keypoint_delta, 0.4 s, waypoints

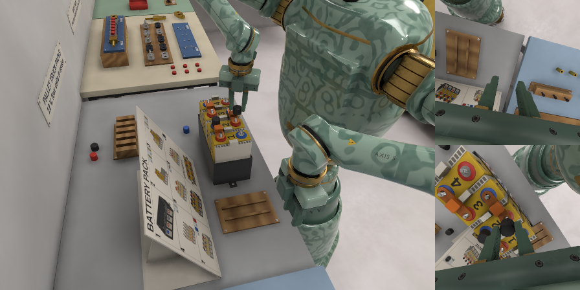R 65 541 761, -1 100 -1, 98 1 -21, 26. L 168 557 388, 0 100 0, 24 0 -97, 32. Base. Camera 772, 1 68 74, 100 -1 0

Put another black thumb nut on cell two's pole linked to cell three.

R500506500525500495475500505 L499499501500500499500501499 B500500500
